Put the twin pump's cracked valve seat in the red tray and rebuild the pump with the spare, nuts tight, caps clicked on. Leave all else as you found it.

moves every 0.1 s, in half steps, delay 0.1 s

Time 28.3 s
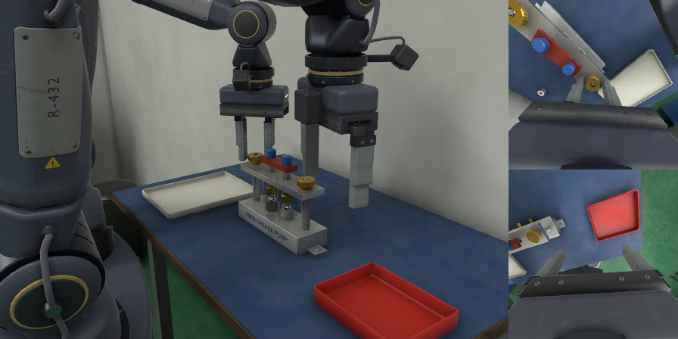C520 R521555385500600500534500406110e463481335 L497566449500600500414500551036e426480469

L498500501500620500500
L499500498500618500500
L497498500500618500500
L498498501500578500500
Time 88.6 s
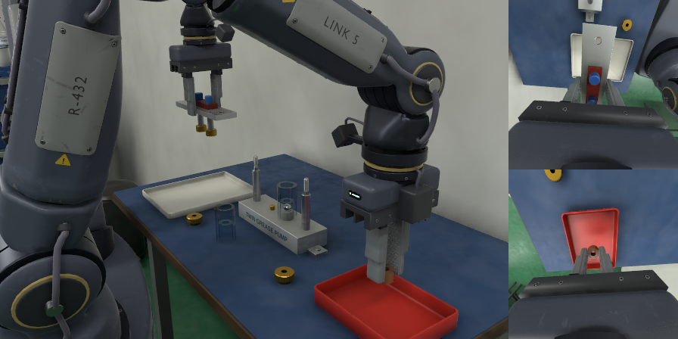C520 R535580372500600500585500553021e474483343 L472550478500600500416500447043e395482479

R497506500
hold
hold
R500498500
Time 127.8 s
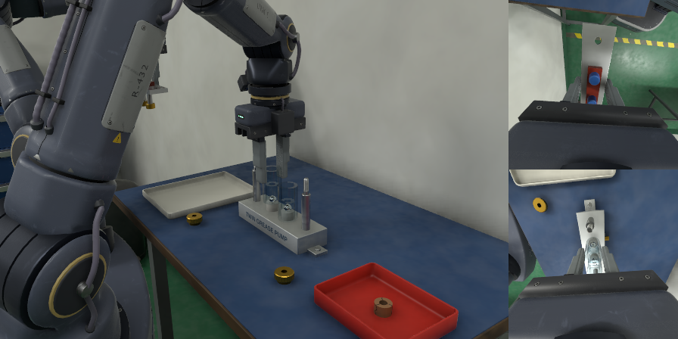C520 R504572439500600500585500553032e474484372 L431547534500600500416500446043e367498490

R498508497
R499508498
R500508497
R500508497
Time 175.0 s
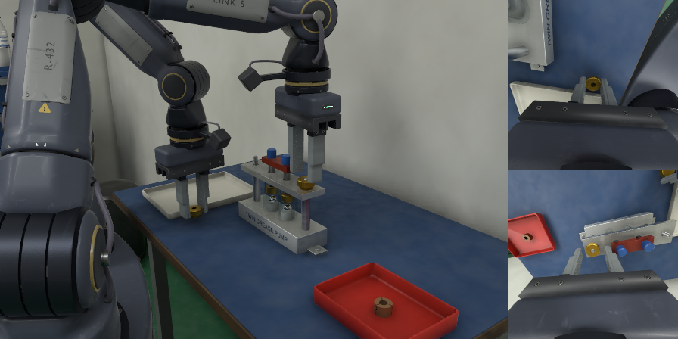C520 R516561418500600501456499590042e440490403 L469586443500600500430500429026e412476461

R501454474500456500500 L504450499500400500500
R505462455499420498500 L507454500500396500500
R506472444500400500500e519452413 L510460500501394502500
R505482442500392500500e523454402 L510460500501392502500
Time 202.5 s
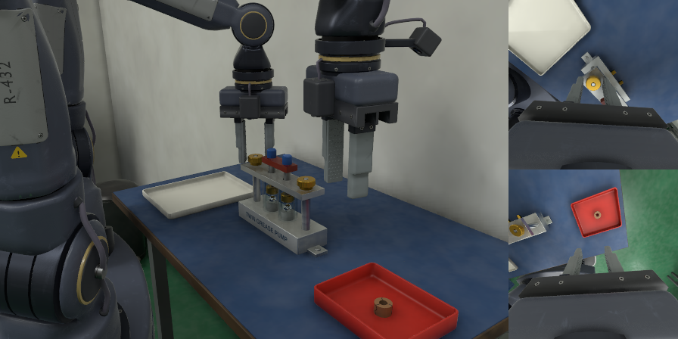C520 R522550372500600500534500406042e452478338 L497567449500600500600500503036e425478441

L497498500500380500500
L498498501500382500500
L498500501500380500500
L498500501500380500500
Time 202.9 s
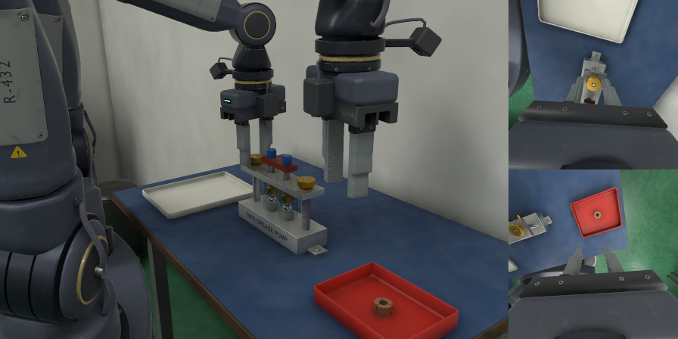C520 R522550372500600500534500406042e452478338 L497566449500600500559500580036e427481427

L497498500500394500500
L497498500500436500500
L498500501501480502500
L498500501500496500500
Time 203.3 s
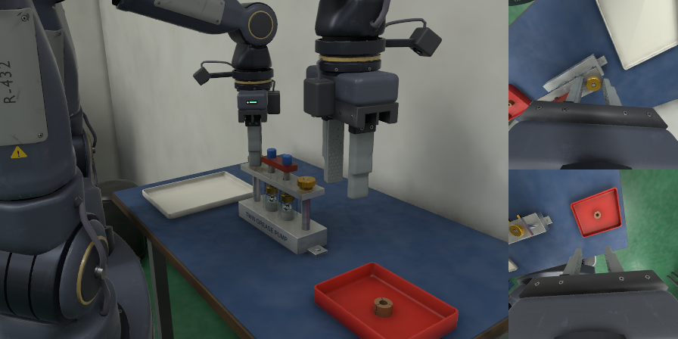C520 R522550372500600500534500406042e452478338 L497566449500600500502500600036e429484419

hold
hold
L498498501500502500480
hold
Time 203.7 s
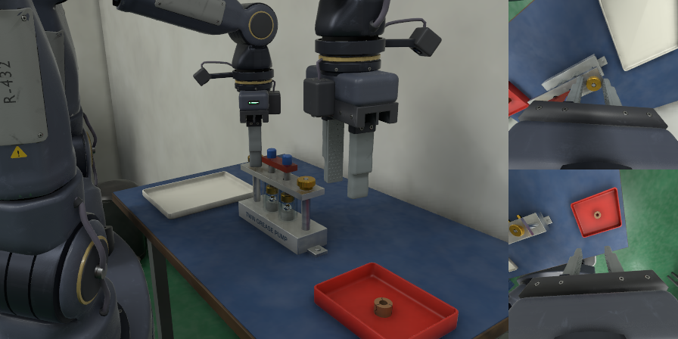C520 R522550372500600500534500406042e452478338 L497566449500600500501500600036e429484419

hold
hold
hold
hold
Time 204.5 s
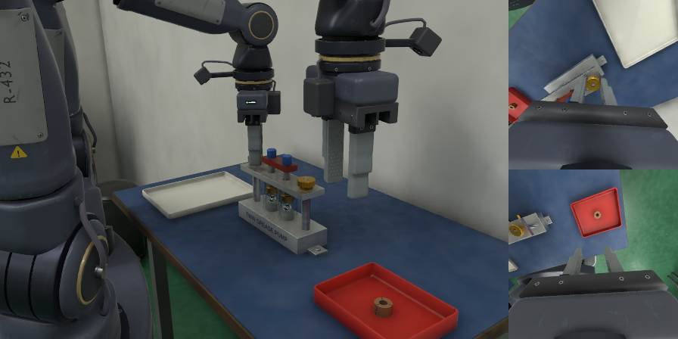C520 R522550372500600500534500406042e452478338 L497566449500600500528500596026e427482425

L498500501500614500500
L498500501500614500500
L498500501500616500500e494490553
L498500501500616500500
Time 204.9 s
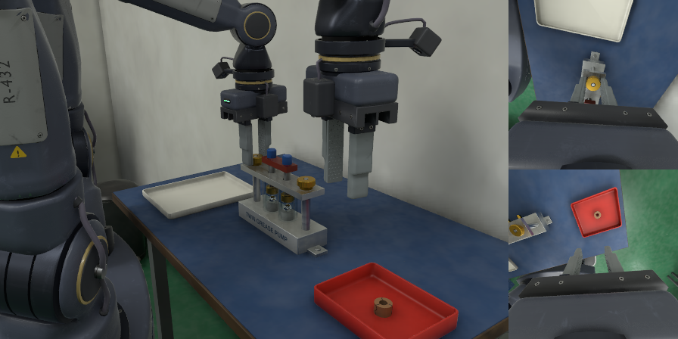C520 R522550372500600500534500406042e452478338 L497566449500600501591500542026e425478438

L498500501498616501500
L498500501498616501500
L498500501498614501500
L498500501500614500500e501500532
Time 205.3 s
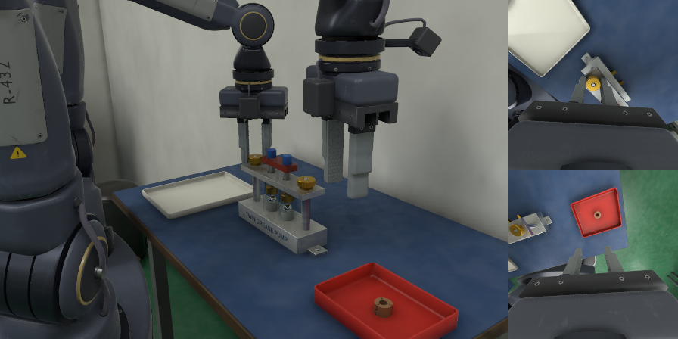C520 R522550372500600500534500406042e452478338 L497567449500600500591500458026e425478448

L498500501500616500500
L498500501500616500500
L498500501500616500500
L498500501500614500500
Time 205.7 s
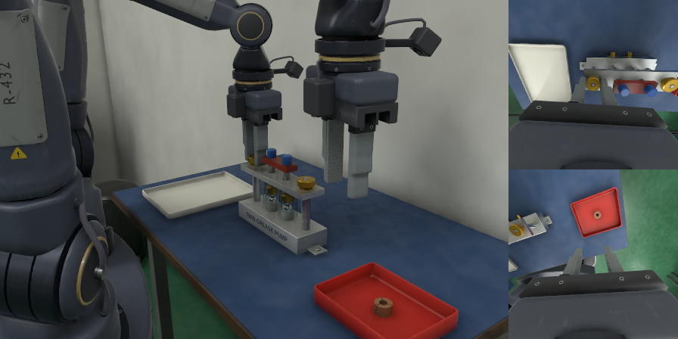C520 R522550372500600500534500406042e452478338 L497567449500600500527500404026e425478455

L498500501500614500500
L498500501500614500500
L498500501500614500500e503502515
L497500500500618500500
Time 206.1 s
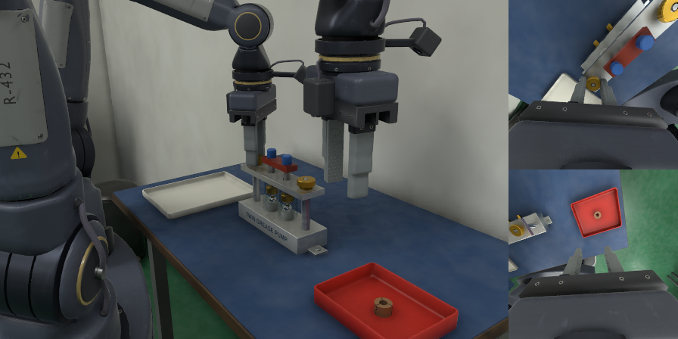C520 R522550372500600500534500406042e452478338 L497567449500600500445500416026e425478460

L497500500500614500500
L497500500500616500500
L497500500500618500500
L497500500500616500500
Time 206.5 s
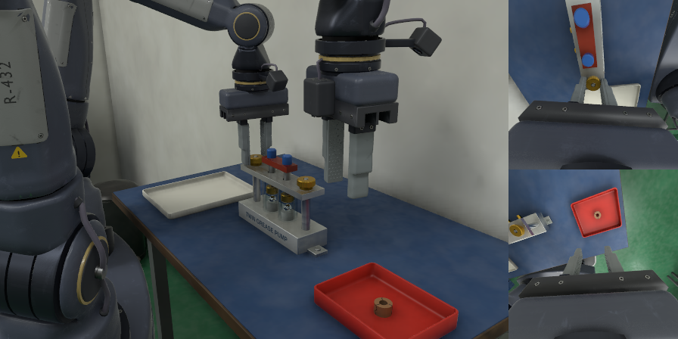C520 R522550372500600500534500406042e452478338 L497567449500600500401500488026e426479465

L497500500500614500500
L497500500501618502500
L497500500500616500500e504502509
L497500500500616500500
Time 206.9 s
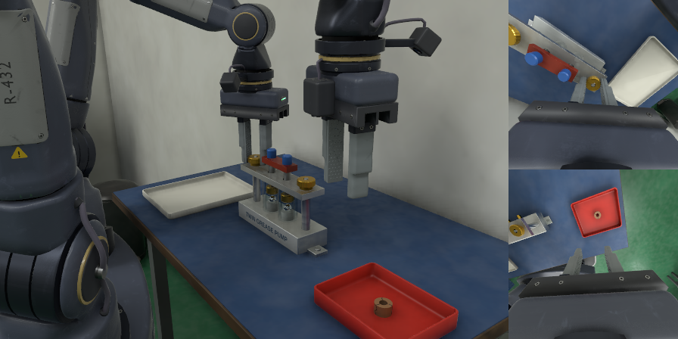C520 R522550372500600500534500406042e452478338 L497567449500600500426500567026e426480468

L497500500500608500500
L497500500500580500500
L497500500500554500500
L497500500500542500500
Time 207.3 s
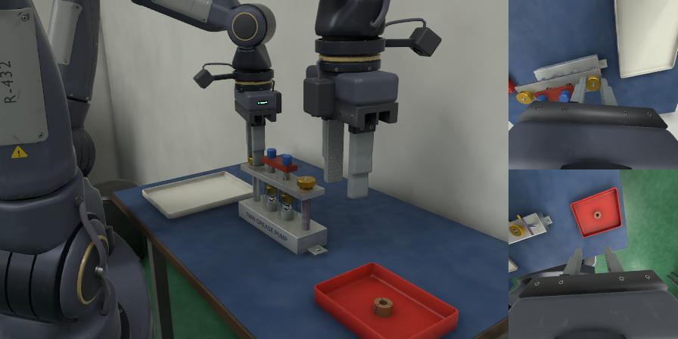C520 R522550372500600500534500406042e452478338 L497567449500600500485500599026e427480470

L497500500500536500500
L497500500500524500500
hold
hold
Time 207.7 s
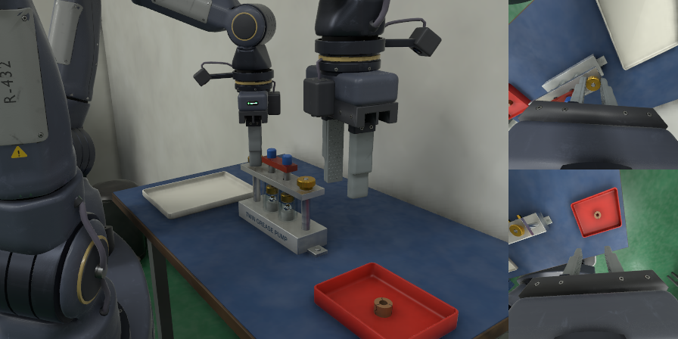C520 R522550372500600500534500406042e452478338 L497567449500600500505500600026e427481471

L497500500500502500516
hold
hold
hold
hold
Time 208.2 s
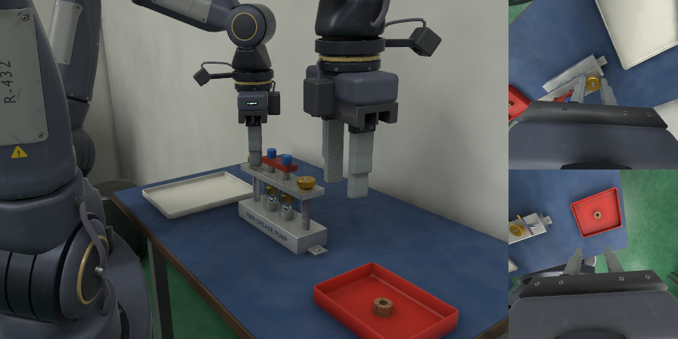C520 R522550372500600500534500406042e452478338 L497567449500600500506500600040e427481471

L498498501
L498494501
L498478501
L498462501
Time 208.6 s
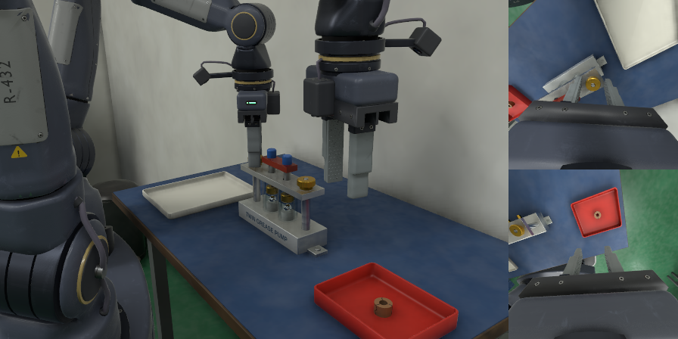C520 R522550372500600500534500406042e452478338 L497565449500600500506500600042e426481471

L497454500500492500500
L492452503500476500500
L478456514500442500500
L462466522500410500500
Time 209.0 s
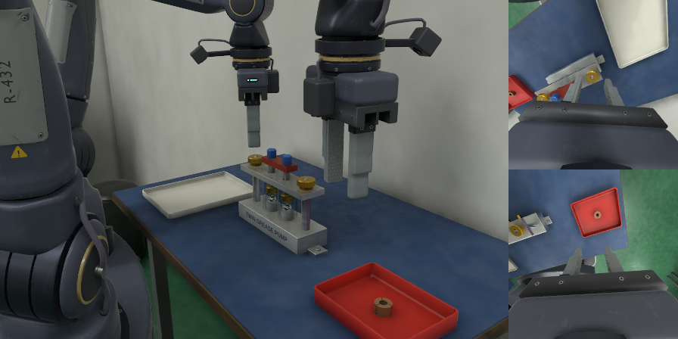C520 R522550372500600500534500406042e452478338 L495555450500600500485500599042e422480472

L455474527500394500500
L457484526500392500500
L459490525501392502500
L459492525501392502500
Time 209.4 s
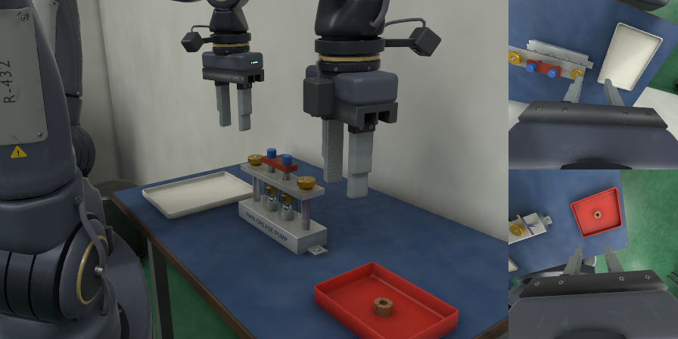C520 R522550372500600500534500406042e452478338 L486552456500600500418500557042e411479474

L460494524500394500500
L462494522500392500500
L463496524500392500500
L463496524500392500500
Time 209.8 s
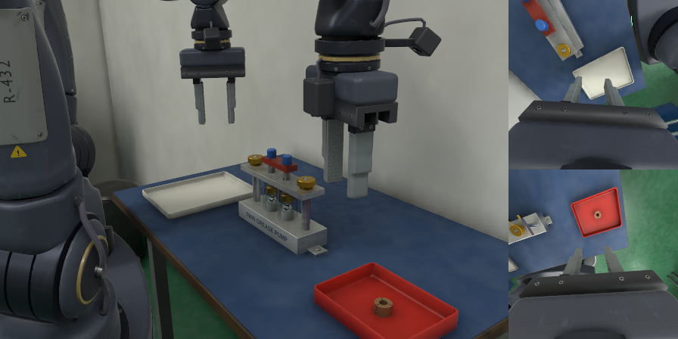C520 R522550372500600500534500406042e452478338 L478550461500600500402500480042e402480476

L460496524500392500500
L460496524500392500500
L459498525500390500500
L457498526501390502500
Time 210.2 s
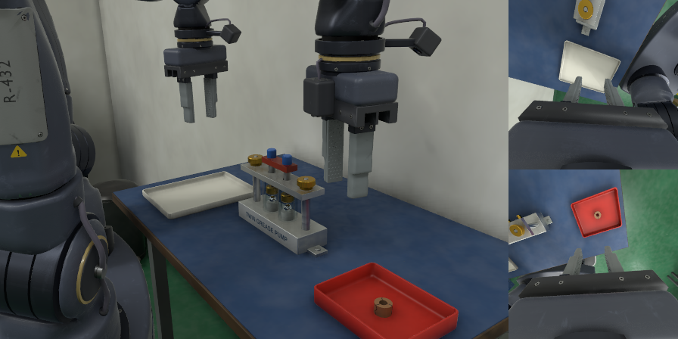C520 R522550372500600500534500406042e452478338 L470550466501600500447500415042e393482478

L454498528501390502500
L453498527500396500500e451518511
L456498524500414500500
L464498521500436500500
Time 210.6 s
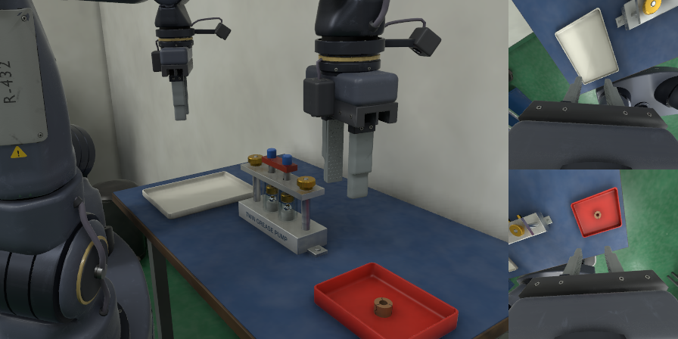C520 R522550372500600500534500406042e452478338 L460550472500600500518500402042e382485480

L479498512500464500500
L494500502
hold
hold
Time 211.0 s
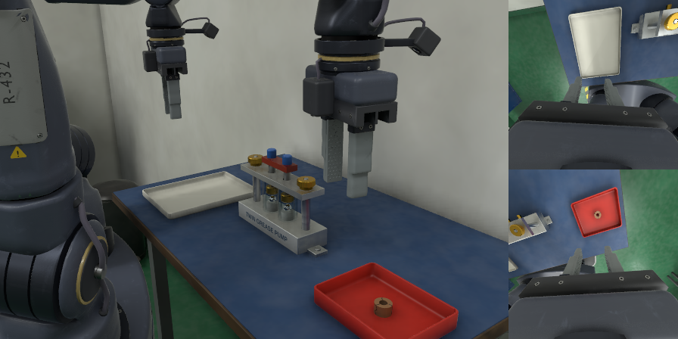C520 R522550372500600500534500406042e452478338 L458550474500600500534500406042e380486480

hold
hold
hold
hold
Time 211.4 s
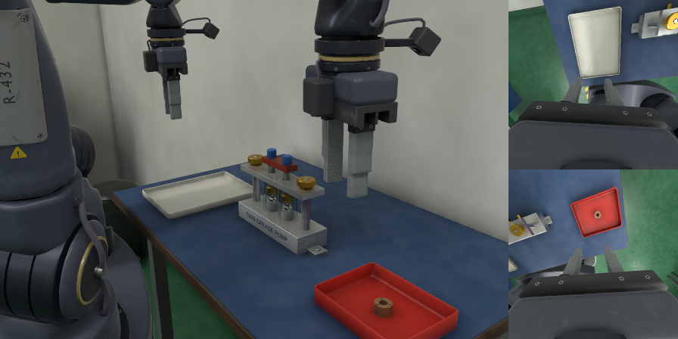C520 R522550372500600500534500406042e452478338 L458550474500600500533500406042e380486480

hold
hold
hold
hold
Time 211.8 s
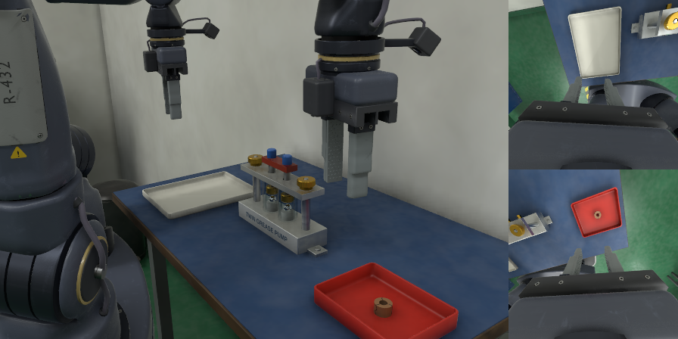C520 R522550372500600500534500406042e452478338 L458550474500600500533500406042e380486480

done
